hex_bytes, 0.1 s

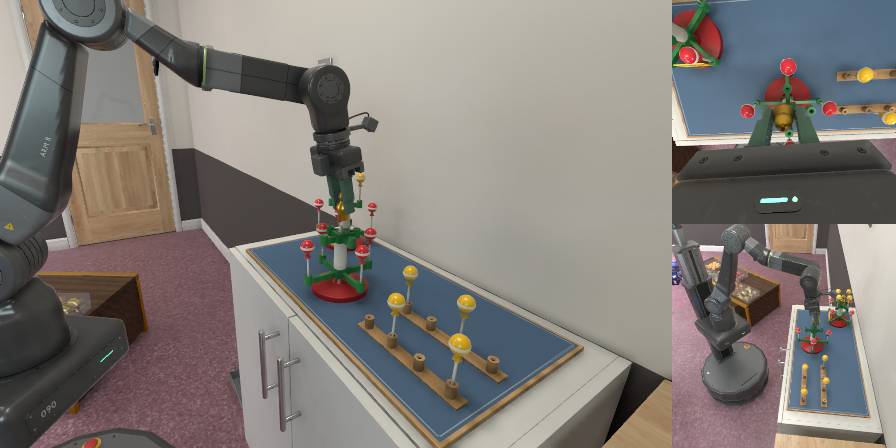R 18 186 676, 17 98 12, 56 0 -83, 29. Base. Camera 378, 1 32 95, 100 -2 0

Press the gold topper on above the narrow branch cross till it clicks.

7D581B825800800800FFF800800800
